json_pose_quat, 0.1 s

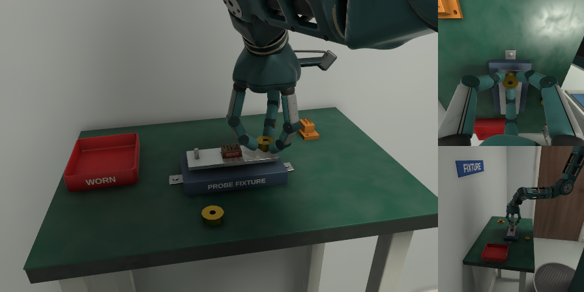R 386 256 57, -1 -1 -100, -100 -2 1, 22, tips 0 -20 151, 16 10 151, -16 9 151. Base. Camera -102 129 326, 81 34 -48, 37 -93 -4
{"arm": {"position": [0.386, 0.256, 0.057], "rotation": [0.007, 0.715, -0.699, -0.003], "gripper": 0.022, "thumb": [0.000, -0.020, 0.151], "index": [0.016, 0.010, 0.151], "middle": [-0.016, 0.009, 0.151]}, "base": [0.000, 0.000, 0.000]}

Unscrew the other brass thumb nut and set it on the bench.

{"arm": {"position": [0.388, 0.255, 0.059], "rotation": [0.001, 0.833, -0.554, -0.001], "gripper": 0.009, "thumb": [0.000, -0.018, 0.150], "index": [0.013, 0.008, 0.150], "middle": [-0.013, 0.007, 0.149]}}
